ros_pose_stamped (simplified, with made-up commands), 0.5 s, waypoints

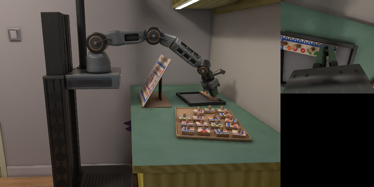R 744 2 51, 44 22 -87, 45 -89 0, 11. Base. Camera 247 -1405 406, 4 97 -24, 100 -4 0
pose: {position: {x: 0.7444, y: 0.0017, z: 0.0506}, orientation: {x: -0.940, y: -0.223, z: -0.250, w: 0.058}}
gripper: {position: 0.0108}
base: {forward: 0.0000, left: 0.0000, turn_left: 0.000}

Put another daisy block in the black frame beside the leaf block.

pose: {position: {x: 0.7444, y: 0.0020, z: 0.0484}, orientation: {x: -0.940, y: -0.222, z: -0.251, w: 0.057}}
gripper: {position: 0.0278}
base: {forward: 0.0001, left: 0.0000, turn_left: 0.001}
